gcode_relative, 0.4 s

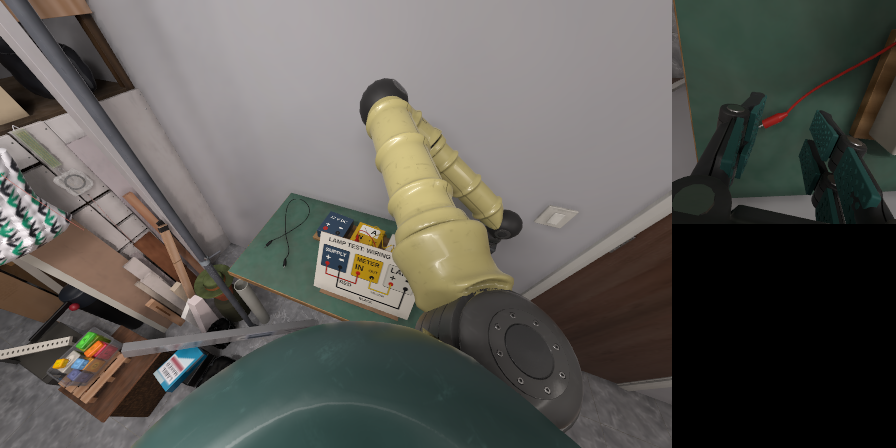R 237 -683 97, 15 2 -99, 91 40 14, 44. Base. Head -34 49. Camera 114 -45 816, 55 -36 -75, -55 -83 0

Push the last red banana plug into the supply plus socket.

G91 G1 X-2.0 Y-0.8 Z-18.7 A1.5 B-0.1 C-2.3 S43.8
